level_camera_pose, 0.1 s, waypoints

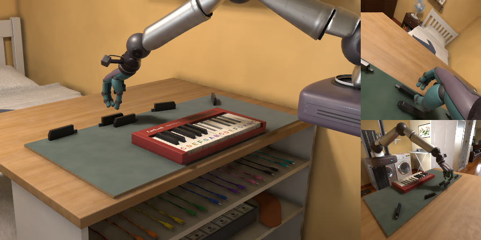R -206 422 1377, 0 100 0, -70 0 72, 19, tips 15 30 124, 24 64 125, 6 64 125, -10 41 66, -21 39 60. Base. Camera 496, 1 32 95, 100 -3 0
R449606594500600500430500572019t500500500i500500500m500500500r500500500l500500500 B500500500

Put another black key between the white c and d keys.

R448606594500600500431500572019r500500499l500500499 B500501500
